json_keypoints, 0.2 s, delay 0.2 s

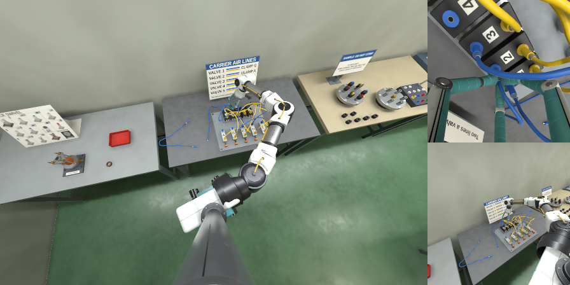R 592 -499 105, 6 28 -96, -16 95 27, 2, tips 0 -8 199, 6 6 199, -4 5 199. Base. Head -28 69. Camera 26 -39 1139, 32 -16 -93, -46 -89 0
{"arm": {"points": [584.3, -533.6, 219.8, 593.4, -510.1, 102.0, 589.8, -488.8, 108.1], "thumb": [0.0, -8.1, 198.6], "index": [5.9, 5.7, 199.1], "middle": [-4.4, 5.0, 199.2]}, "base": [0.0, 0.0, 0.000], "head": [-0.482, 1.200]}

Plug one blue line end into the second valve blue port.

{"arm": {"points": [584.5, -533.3, 223.5, 595.1, -518.0, 103.2, 588.6, -480.1, 114.2], "thumb": [0.0, 9.5, 192.2], "index": [-16.6, -9.5, 188.3], "middle": [16.6, -9.8, 188.0]}, "base": [-0.1, 0.0, 0.000]}
